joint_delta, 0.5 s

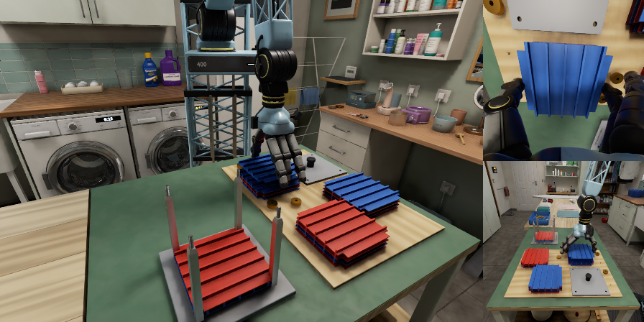R joints -15 44 3 125 -10 11 4, 545 154 72, 1 0 -100, 92 39 1, 145, tips 0 -85 177, 30 112 167, 0 83 179, -30 113 166. Torso joints 703. Base. Camera 1213 17 413, -89 7 -44, 7 100 1

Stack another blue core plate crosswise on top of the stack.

R522375488465587662592485t500511503i500484508m500481504r500485509 B500500500
